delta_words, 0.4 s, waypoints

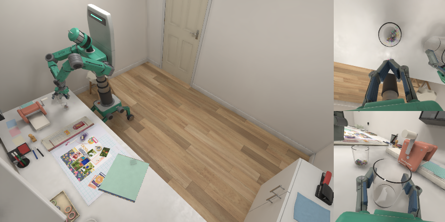R -1089 1296 1313, 9 17 -98, -100 0 -9, 64. L -940 1249 1271, 1 100 0, -96 1 26, 0. Base. Camera 2104, 5 73 68, 100 -7 0

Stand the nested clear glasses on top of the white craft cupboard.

R right 0 tipaway 0 close 13 L left 7 up 2 near 13 cw 18 open 1 B500500500
